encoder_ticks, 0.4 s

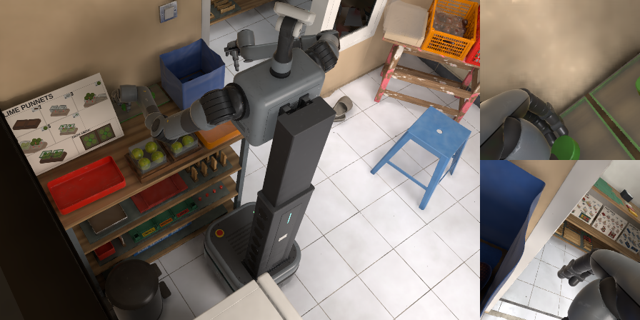R joints 35 56 -63 105 25 -67 83, 574 -206 138, -8 3 -100, 96 -28 -9, 96, tips 17 -13 122, 29 104 124, 6 107 125, -13 40 67. L joints 29 29 -31 55 28 -36 22, 677 319 26, 1 -1 -100, -100 0 -1, 31, tips 16 -23 124, 26 -70 125, 6 -70 124, -13 -40 67. Torso joints 862. Base. Camera -754 814 1726, 43 -37 -82, -57 -82 7
2450,2681,1328,3245,2330,1283,2990,96,17,-13,122,29,104,124,6,107,125,-13,40,67,2374,2376,1693,2675,2370,1640,2296,31,16,-23,124,26,-70,125,6,-70,124,-13,-40,67,862,0,0,2048

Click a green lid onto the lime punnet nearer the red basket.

2450,2681,1328,3245,2330,1283,2990,96,17,-12,122,29,106,124,6,106,125,-13,40,67,2374,2376,1693,2675,2370,1640,2296,14,18,-40,119,25,-62,123,6,-63,121,-13,-40,64,862,0,0,2048
